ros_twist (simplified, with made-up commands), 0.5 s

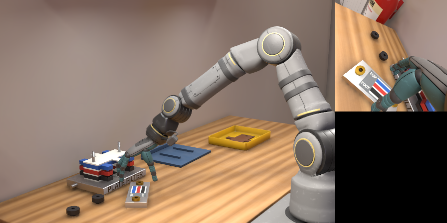R 531 83 857, 0 0 -100, 84 55 0, 78, tips 13 -7 104, 18 83 106, 3 83 105. Base. Camera -305 1116 1337, 57 -79 -22, -81 -58 0

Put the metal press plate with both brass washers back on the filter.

twist: {linear: {x: -0.002, y: 0.001, z: -0.009}, angular: {x: 0.00, y: 0.00, z: 0.00}}
gripper: {position: 0.068}
thumb: {thumb_x: 0.000, thumb_y: 0.007, thumb_z: -0.001}
index: {index_x: 0.000, index_y: -0.002, index_z: -0.002}
middle: {middle_x: 0.000, middle_y: 0.000, middle_z: 0.000}
cmd_vel: {linear: {x: 0.000, y: 0.000}, angular: {z: 0.000}}
